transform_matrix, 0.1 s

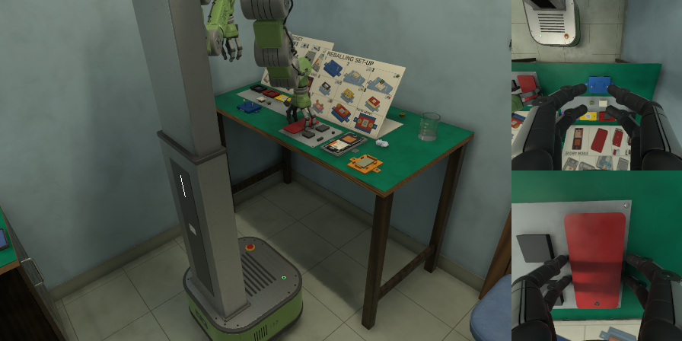R 469 99 819, 0 0 -100, -1 100 0, 86, tips 19 -51 147, 18 51 146, -18 51 147, -18 -51 147. L 352 430 1086, 0 -1 -100, 1 100 -1, 29, tips 18 23 146, 18 -23 146, -18 -22 146, -18 23 146. Base. Camera -580 -1045 1585, 47 69 -54, 79 -60 -8
right matrix: -1.000 -0.012 0.000 0.469 -0.012 1.000 -0.001 0.099 0.000 -0.001 -1.000 0.819; gripper: 0.086; thumb: 0.019 -0.051 0.147; index: 0.018 0.051 0.146; middle: -0.018 0.051 0.147; ring: -0.018 -0.051 0.147
left matrix: -1.000 0.007 0.003 0.352 0.007 1.000 -0.007 0.430 -0.003 -0.007 -1.000 1.086; gripper: 0.029; thumb: 0.018 0.023 0.146; index: 0.018 -0.023 0.146; middle: -0.018 -0.022 0.146; ring: -0.018 0.023 0.146
base: 0.000 0.000 0.000

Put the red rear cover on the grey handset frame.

right matrix: -1.000 -0.012 0.000 0.468 -0.012 1.000 -0.001 0.099 0.000 -0.001 -1.000 0.819; thumb: 0.019 -0.052 0.147; index: 0.018 0.052 0.147; ring: -0.018 -0.052 0.146
left matrix: -1.000 0.007 0.003 0.352 0.007 1.000 -0.006 0.430 -0.003 -0.006 -1.000 1.086; gripper: 0.030
